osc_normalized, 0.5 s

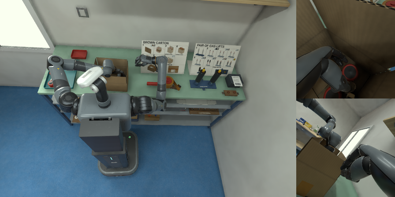R 524 -194 1026, 13 63 -76, 14 75 65, 0, tips 17 40 123, 24 52 125, 6 50 124, -13 51 121. L 459 -60 880, -47 -15 -87, -82 45 36, 61, tips 17 -7 124, 27 -85 125, 6 -85 125, -16 -86 121. Base. Camera -379 -156 2044, 49 -10 -86, -5 -100 8

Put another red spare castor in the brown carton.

[0.000, 0.000, 0.000, 0.000, 0.000, 0.000, 1.00, 0.000, 0.000, 0.000, 0.000, 0.000, 0.000, 0.000, 0.000, 0.000, 0.000, 0.000, 0.000, 0.004, -0.001, 0.677, 0.000, 0.000, 0.000, -0.25, 0.000, 0.000, 0.000, 0.000, 0.000, 0.000, 0.000, 0.000, 0.000, 0.000, 0.000, 0.000, 0.000, 0.000, 0.000]
